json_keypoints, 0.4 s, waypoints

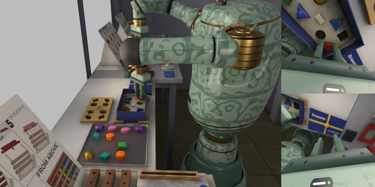R 380 -282 1072, 0 0 -100, 50 -87 0, 36. L 374 -81 898, 0 0 -100, 64 -77 0, 29. Base. Camera 332 873 1367, 4 -90 -43, -100 -3 -1
{"right": {"points": [379.4, -281.9, 1191.8, 366.1, -257.3, 1071.8, 393.8, -305.8, 1071.8]}, "left": {"points": [373.9, -80.0, 1018.0, 389.9, -99.2, 898.1, 358.6, -61.9, 897.8]}, "base": [0.0, 0.0, 0.000]}

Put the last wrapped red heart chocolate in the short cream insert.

{"left": {"points": [374.6, -80.2, 1009.4, 395.4, -105.0, 889.5, 354.5, -56.3, 889.2]}, "base": [-0.1, 0.0, 0.000]}
